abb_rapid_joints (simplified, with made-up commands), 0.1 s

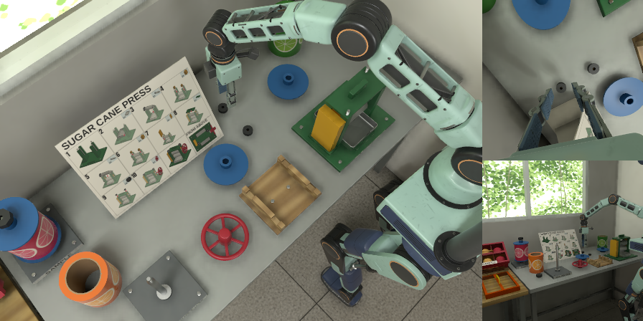R joints -16 60 8 64 -8 58 -55, 623 218 870, -2 0 -100, -98 19 2, 47. Torso joints 387. Base. Camera 42 625 1982, 32 -25 -91, -63 -78 -1
MoveAbsJ [-15.8,59.7,8.1,64.2,-7.9,57.9,-54.5], v10, fine, tool0;
g_MoveTo 46.9;
Set_torso [386.8];
Set_base [0.0,0.0,0.0];

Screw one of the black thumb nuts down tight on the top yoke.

MoveAbsJ [-16.8,63.1,7.8,60.6,-8.0,57.0,-53.3], v300, fine, tool0;
Set_base [-0.1,0.1,0.0];
